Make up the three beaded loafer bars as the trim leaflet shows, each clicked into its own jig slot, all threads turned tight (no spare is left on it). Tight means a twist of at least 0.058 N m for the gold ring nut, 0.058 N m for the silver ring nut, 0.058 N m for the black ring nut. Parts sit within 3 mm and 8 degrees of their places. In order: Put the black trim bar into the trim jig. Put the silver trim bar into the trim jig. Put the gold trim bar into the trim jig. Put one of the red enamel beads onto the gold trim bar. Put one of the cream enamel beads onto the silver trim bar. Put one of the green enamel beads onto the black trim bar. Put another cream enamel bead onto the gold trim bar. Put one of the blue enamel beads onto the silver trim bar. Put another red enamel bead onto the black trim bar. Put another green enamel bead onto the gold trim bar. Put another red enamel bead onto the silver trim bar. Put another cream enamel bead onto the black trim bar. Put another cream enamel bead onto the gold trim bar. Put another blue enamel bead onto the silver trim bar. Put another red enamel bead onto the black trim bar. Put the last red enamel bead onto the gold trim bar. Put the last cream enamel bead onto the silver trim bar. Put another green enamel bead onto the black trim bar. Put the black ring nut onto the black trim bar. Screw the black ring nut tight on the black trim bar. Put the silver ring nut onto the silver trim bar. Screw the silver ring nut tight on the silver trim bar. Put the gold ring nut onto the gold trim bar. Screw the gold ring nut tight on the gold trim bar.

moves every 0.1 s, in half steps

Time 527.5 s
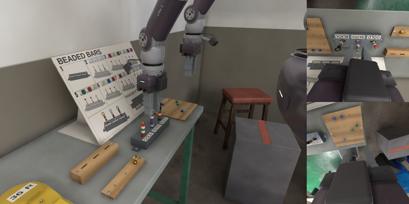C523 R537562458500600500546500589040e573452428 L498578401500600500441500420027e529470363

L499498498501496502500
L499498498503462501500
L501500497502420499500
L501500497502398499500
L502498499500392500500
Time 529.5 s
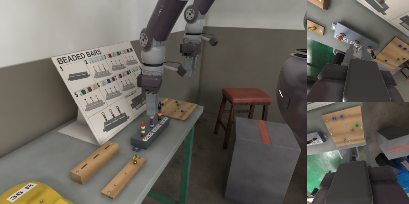C523 R537562458500600500546500589040e573452428 L498578401500600500508500600027e529470363

L501498497502394499500
L499498498502392499500
L499498498502392499500
L501498497502394499500
L501498497502392499500
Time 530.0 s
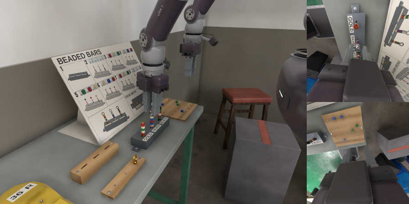C523 R537562458500600500546500589040e573452428 L498578401500600500418500558027e529470363

L501498497502392499500
L501498497502394499500
L501498497502394499500
L501498497499396498500
L501498497499428498500
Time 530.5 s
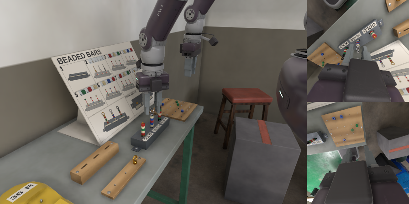C523 R537562458500600500546500589040e573452428 L498578401500600500406500465027e529470363

hold
L502498499501496502500
hold
hold
L501500497500500500473
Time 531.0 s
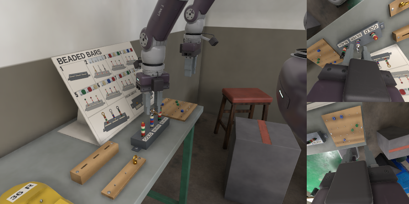C523 R537562458500600500546500589040e573452428 L498578401500600500409500459027e529470363

hold
hold
L501498497
L501498497500504500500
L501498497500538500500
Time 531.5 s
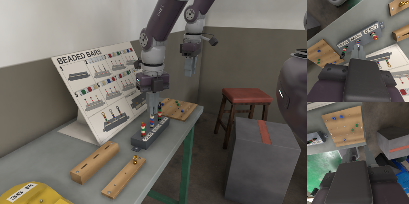C523 R537562458500600500546500589040e573452428 L498578401500600500407500464003e529470363

L501500497500580500500
L501500497500602500500
L501502497500606500500
L499502498500608500500
L499502498500606500500
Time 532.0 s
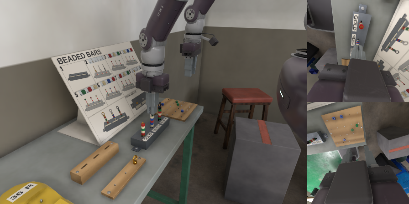C523 R537562458500600500546500589040e573452428 L498578401500600500418500557003e528470363

L499502498499606503500
L499502498499608503500
L499502498501608502500
L499502496501606502500
L499502498501608502500
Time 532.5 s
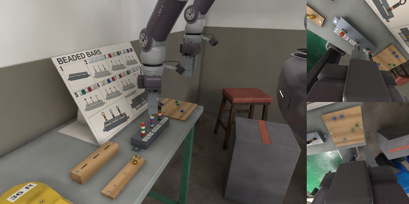C523 R537562458500600500546500589040e572452428 L498578401500600500506500600003e528470363

L499502498499608503500
L499502498499608503500
L499502498501608502500
L499500498501608502500
L499500498501608502500
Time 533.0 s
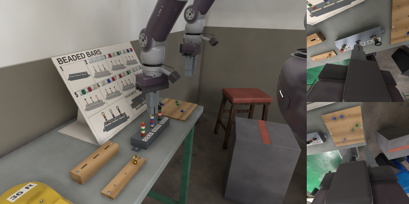C523 R537562458500600500546500589040e572452428 L498579401500600500589500546003e528470363

L500500500499608503500
L500500500499606503500
L500500500501606502500
L499500498501608502500
L501500497501606502500
